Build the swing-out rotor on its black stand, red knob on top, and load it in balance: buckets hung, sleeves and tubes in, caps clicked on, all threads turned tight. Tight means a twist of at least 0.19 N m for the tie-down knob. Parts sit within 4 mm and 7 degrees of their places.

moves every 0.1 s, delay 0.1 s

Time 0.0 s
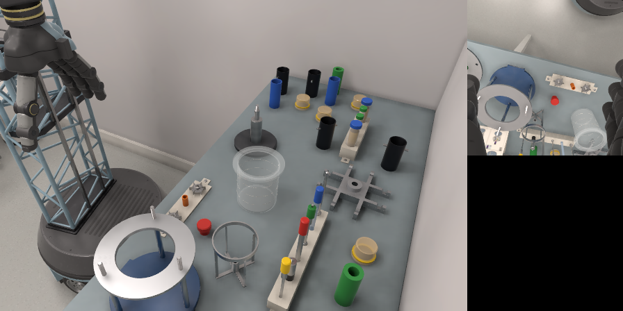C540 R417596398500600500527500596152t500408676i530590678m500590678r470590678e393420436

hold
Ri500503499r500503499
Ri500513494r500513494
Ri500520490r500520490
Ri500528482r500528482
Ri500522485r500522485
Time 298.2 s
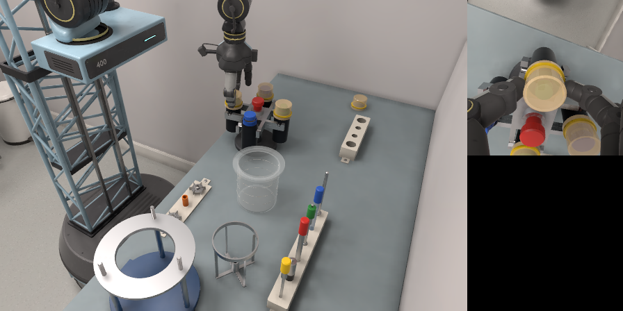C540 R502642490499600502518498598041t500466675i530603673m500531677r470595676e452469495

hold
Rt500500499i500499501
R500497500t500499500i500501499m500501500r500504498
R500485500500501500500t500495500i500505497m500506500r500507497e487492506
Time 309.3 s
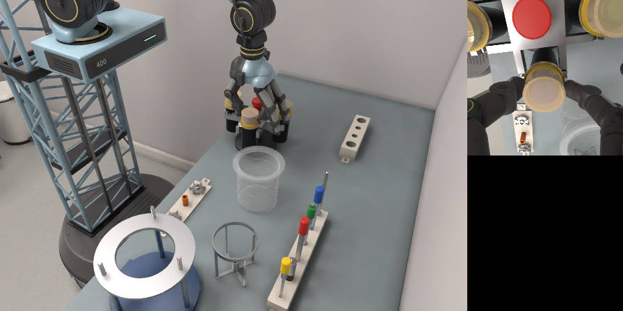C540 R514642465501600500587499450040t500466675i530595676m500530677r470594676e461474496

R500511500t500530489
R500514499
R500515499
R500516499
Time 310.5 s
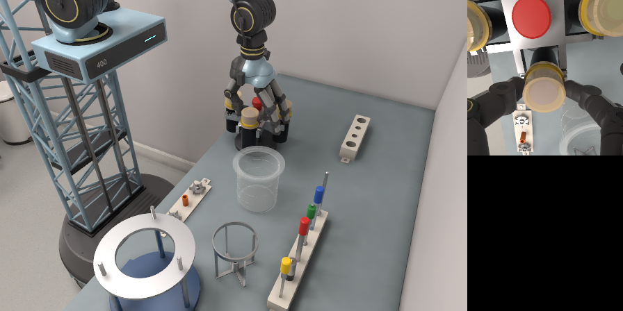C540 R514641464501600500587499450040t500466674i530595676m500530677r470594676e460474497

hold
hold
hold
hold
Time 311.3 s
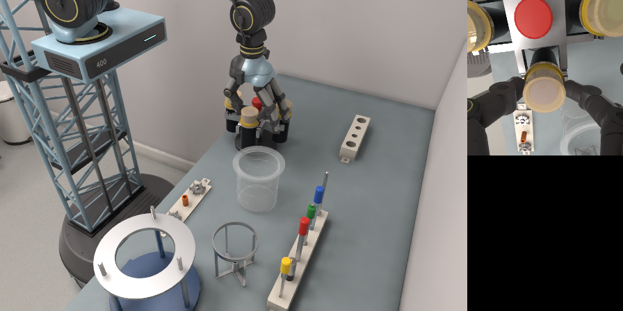C540 R514642465501600500587499450040t500466674i530595676m500530677r470594676e461474496

R499499500
hold
R500500500t500523493m500464486
Rt500508498m500487497
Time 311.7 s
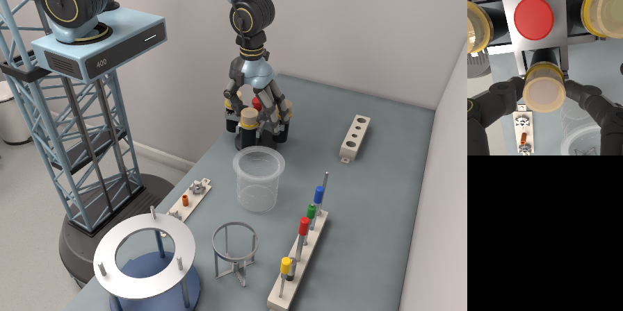C540 R514642465501600500587499450040t500466675i530595676m500530677r470594676e461474496

Rt500499500m500500501
Rm500501500
R500498500
R500488500t500500499m500500499
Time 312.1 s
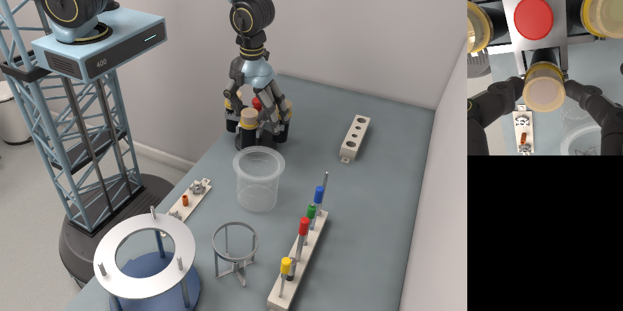C540 R514642465501600500587499450045t500464675i530595676m500532678r470594676e461474496

R499475500t500497500i500504498m500503500r500504498
R495461502t500492500i500512494m500508500r500512494
R489455504t500496501i500517491m500505500r500515492
R481456507t500494501i500516490m500506500r500521488
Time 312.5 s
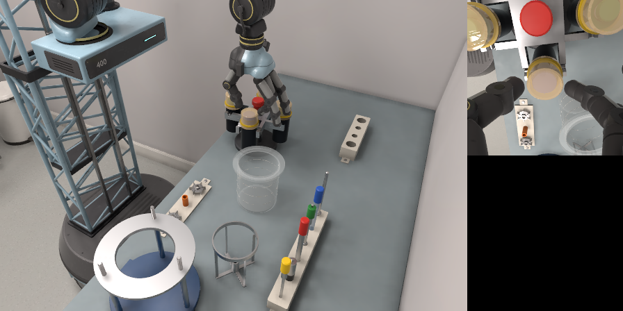C540 R513633465502600500587499450050t500462675i530599674m500535678r470598674e454469499

R473460511501500500500t500493501i500515489m500506500r500517489
R467464513t500490500i500513490m500509500r500513490
R466470513t500489500i500510492m500511500r500507494
R474488511t500488500i500506495m500512500r500505496
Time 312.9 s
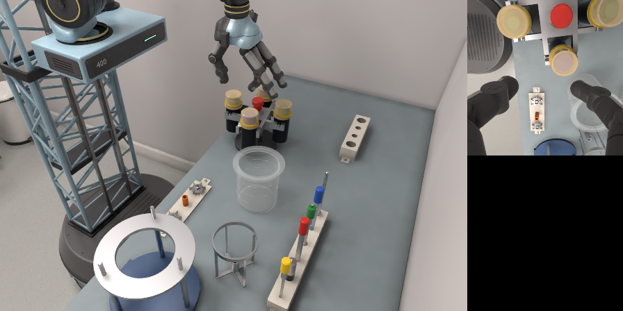C540 R502614470503600501587498450069t500453676i530620661m500545678r470620661e429458505

R484506507t500487500m500512500
R493511502t500488500m500511500r500501499
Rt500493500
R499500500
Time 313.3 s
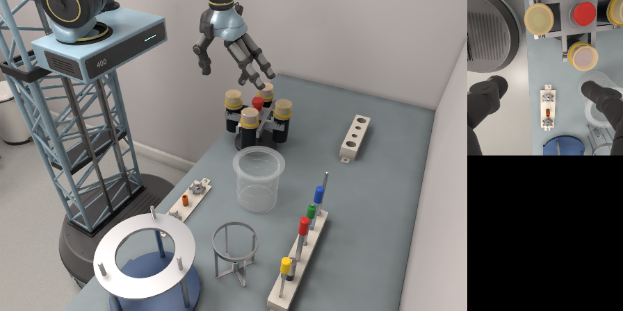C540 R496615472502600501587499450096t500439676i530624657m500558678r470624658e427457505

Rr500501499
hold
hold
hold
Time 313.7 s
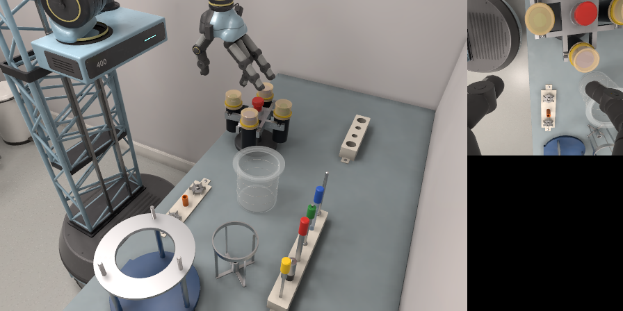C540 R496615472502600501587499450099t500438676i530624657m500560678r470624657e427457505

hold
hold
hold
hold
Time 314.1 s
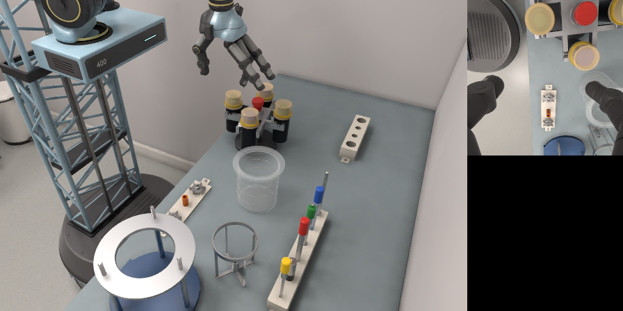C540 R496615472502600501587499450100t500438676i530624657m500560678r470624657e427457505

hold
hold
hold
hold
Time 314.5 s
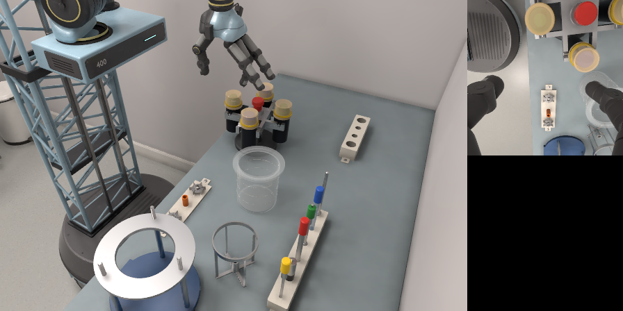C540 R496615472502600501587499450100t500438676i530624657m500560678r470624657e427457505

hold
hold
hold
hold
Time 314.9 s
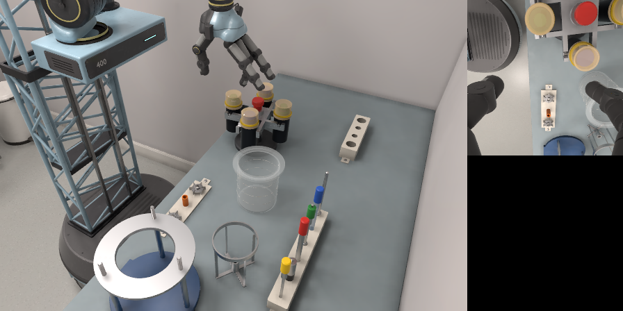C540 R496615472502600501587499450100t500438676i530624657m500560678r470624657e427457505

done
